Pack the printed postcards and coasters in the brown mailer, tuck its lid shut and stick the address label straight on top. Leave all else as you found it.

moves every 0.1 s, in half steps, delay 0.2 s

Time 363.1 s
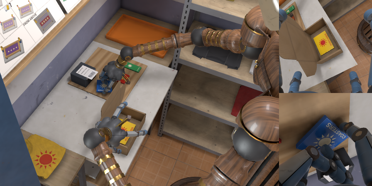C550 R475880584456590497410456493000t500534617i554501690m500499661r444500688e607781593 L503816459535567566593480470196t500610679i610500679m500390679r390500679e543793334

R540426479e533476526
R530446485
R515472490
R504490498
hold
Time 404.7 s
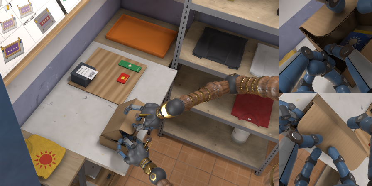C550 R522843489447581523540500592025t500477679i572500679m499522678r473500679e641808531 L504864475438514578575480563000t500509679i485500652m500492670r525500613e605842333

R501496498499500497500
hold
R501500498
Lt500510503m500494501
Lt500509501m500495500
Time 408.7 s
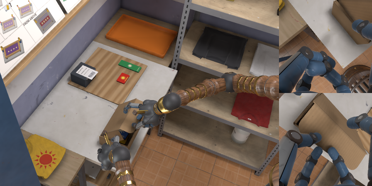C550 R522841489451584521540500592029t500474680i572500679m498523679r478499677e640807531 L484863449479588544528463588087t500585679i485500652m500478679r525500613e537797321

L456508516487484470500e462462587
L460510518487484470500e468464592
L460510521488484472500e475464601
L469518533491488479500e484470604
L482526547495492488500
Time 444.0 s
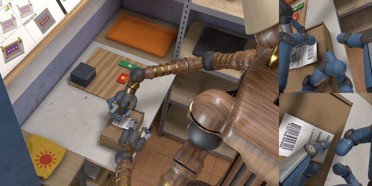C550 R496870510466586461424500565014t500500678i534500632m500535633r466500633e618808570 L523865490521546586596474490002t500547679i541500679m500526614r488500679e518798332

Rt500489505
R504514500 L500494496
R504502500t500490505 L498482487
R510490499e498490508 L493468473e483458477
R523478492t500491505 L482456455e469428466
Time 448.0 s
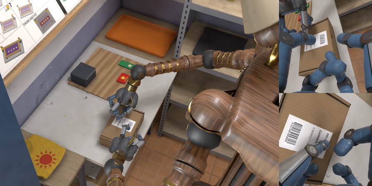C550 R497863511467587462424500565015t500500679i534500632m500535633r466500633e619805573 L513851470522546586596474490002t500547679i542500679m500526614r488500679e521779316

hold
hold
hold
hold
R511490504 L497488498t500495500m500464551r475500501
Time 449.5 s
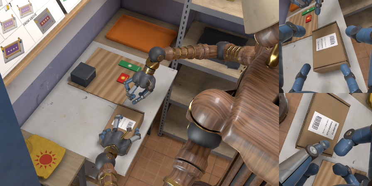C550 R518840520467586462424499565015t500500679i534500632m500535633r466500633e636800583 L504835468521546586596474490119t500569679i569500679m500431679r431500679e519770313

R505496503
hold
hold
hold
hold
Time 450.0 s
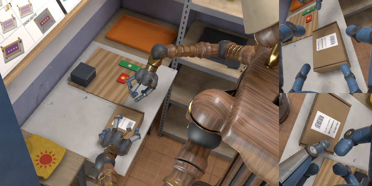C550 R521838521468587462424500564015t500500679i534500632m500535633r466500633e639799584 L504836468521546586596474490120t500570679i569500679m500431679r431500679e519770313

L504498500
L504498500
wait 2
Rt500495502i502500505m500501504r499500504
Rt500468511i512500526m500511525r488500525
Rt500429511i540500545m500540544r460500544
Rt500415502i560500540m500559540r440500540
Rt500424489i557500521m500557521r443500521
hold
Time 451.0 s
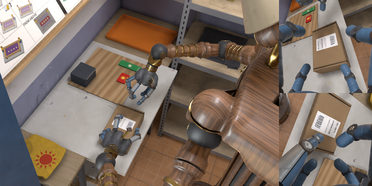C550 R521838521468587462424500564088t500450692i557500669m500557669r442501669e639799584 L504836468521546586596474490120t500570679i569500679m500431679r431500679e519770313

Ri519500498m500520498r481499498
Rt500494497
hold
hold
Rr499500500
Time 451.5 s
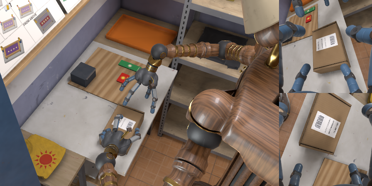C550 R521838521468587462424500564195t500391679i607500679m500608679r393500679e639799584 L504836468521546586596474490120t500570679i569500679m500431679r431500679e519770313

hold
hold
hold
hold
hold
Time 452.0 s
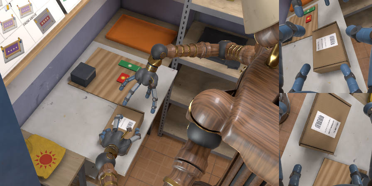C550 R521838521468587462424500564195t500390678i609500679m500610679r390500679e639799584 L504836468521546586596474490120t500570679i569500679m500431679r431500679e519770313

hold
hold
hold
hold
hold
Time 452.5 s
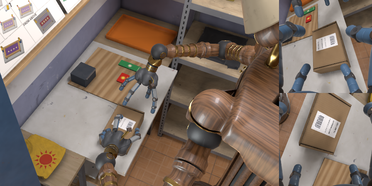C550 R521838521468587462424500564195t500390678i609500679m500610679r390500679e639799584 L504836468521546586596474490120t500570679i569500679m500431679r431500679e519770313

done
